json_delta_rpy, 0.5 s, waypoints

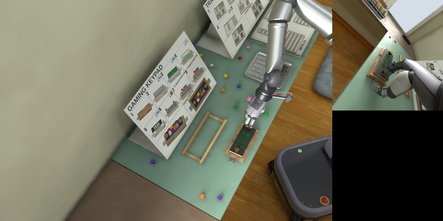R 432 -84 51, 1 1 -100, 85 52 1, 39, tips 12 13 104, 19 65 105, 5 65 105, -8 34 55. Base. Camera 816 546 1312, -4 -53 -85, -97 24 -10

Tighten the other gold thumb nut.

{"arm": {"position": {"x": 2.3, "y": 30.3, "z": -10.0}, "rotation": {"roll": -0.1, "pitch": 0.4, "yaw": -71.2}, "grip": 0.50, "thumb": {"thumb_x": 0.1, "thumb_y": 0.1, "thumb_z": 0.0}, "index": {"index_x": 0.2, "index_y": 2.0, "index_z": 0.4}, "middle": {"middle_x": 0.5, "middle_y": 1.6, "middle_z": 1.2}, "ring": {"ring_x": 0.0, "ring_y": 0.0, "ring_z": 0.1}}, "base": {"forward": 0.1, "left": 0.0, "turn_left": 0.0}}
